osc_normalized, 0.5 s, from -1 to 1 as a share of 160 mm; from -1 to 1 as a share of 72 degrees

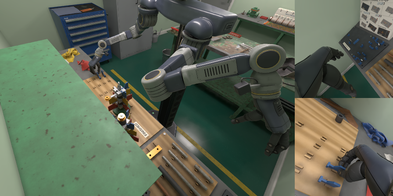R 444 -385 55, -3 13 -99, 98 22 0, 7, tips 15 36 125, 24 57 125, 6 59 125, -10 40 66, -22 39 60. L 179 619 423, 0 0 -100, 2 -100 0, 96, tips 15 12 123, 21 -106 124, 4 -106 125, -13 -107 122, -28 -104 102. Base. Camera 584 617 791, -38 -56 -74, -87 50 7

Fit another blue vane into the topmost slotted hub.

[-0.001, 0.008, -0.038, 0.000, 0.000, 0.000, 1.00, 0.003, 0.043, -0.015, -0.006, -0.028, -0.005, 0.000, -0.023, -0.006, 0.000, 0.000, 0.000, 0.000, 0.000, 0.000, 0.000, 0.000, 0.000, 0.000, 0.000, 0.000, -1.00, 0.000, 0.000, 0.000, 0.000, 0.000, 0.000, 0.000, 0.000, 0.000, 0.000, 0.000, 0.000, 0.000, 0.000, 0.000, 0.000, 0.000, 0.000]
